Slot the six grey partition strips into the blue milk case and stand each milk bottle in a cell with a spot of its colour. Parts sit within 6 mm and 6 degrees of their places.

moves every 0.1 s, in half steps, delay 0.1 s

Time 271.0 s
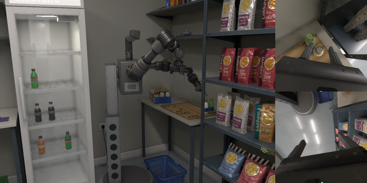C511 R580575720500600500591500542110e550493666 L665630821557579475459500409052e572557864

L498550499
L500536500
L500518500
hold
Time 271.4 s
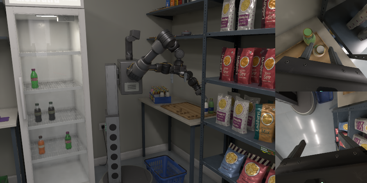C511 R580575720500600500591500542110e550493666 L665638821556579475459500409052e572562863

hold
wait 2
L499500502
L499502502
hold
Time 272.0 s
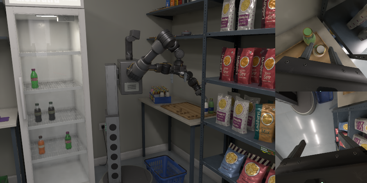C511 R580575720500600500591500542110e550493666 L665638821556579475459500409052e572562863

hold
hold
L500500500500500500467
hold
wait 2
